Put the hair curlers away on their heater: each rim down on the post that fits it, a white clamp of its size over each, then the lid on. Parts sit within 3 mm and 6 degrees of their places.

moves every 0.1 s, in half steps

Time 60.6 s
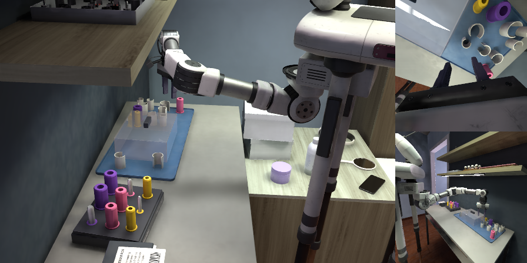C528 R477660633500600500437500578048e496606542

R537502634
R536510632
R533534624
R528558609
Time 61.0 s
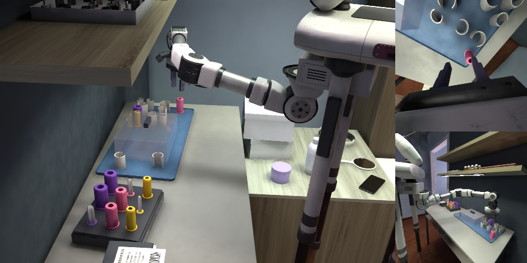C528 R483662656500600499438500578048e499608567

R517570572
R508566535
R500542510
R500518502
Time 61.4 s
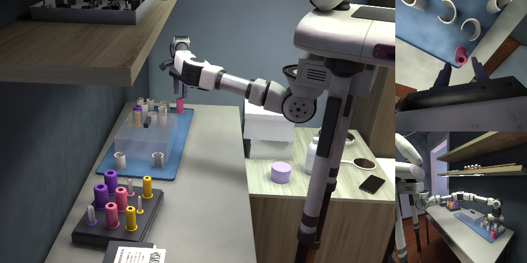C528 R486675666500600500437500578048e501614577

hold
hold
hold
hold
R498512500
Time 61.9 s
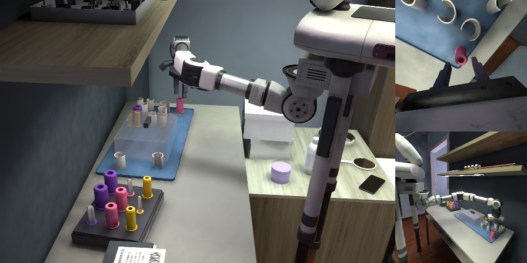C528 R486675666500600500438500578048e501614576

R498526500
R498540500
R500546500500500500475
R500538500
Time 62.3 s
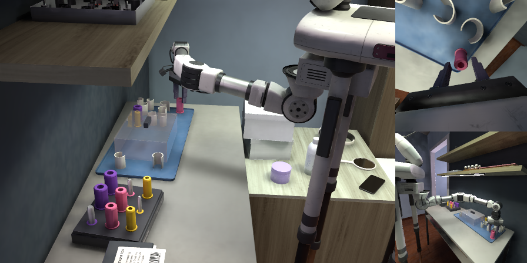C528 R486681666500600500438500578048e501618577

R500524500
hold
hold
hold
